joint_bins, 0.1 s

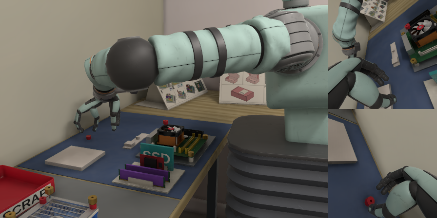R joints 81 24 -86 43 93 -40 27, 682 -76 40, 0 0 -100, 91 41 0, 28, tips 12 19 104, 20 60 105, 5 60 105. L joints 76 58 -74 101 107 -51 -2, 497 100 130, 0 0 -100, -35 94 0, 28, tips 13 -19 105, 20 -60 106, 6 -59 105. Torso joints 258. Base. Camera 82 979 449, 28 -92 -27, -96 -29 0

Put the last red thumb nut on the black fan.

126 125 129 122 129 130 123 91 128 128 128 128 128 128 128 128 128 128 128 128 128 128 128 128 89 128 128 128 128 128 128 128 128 128 128 128 128 128
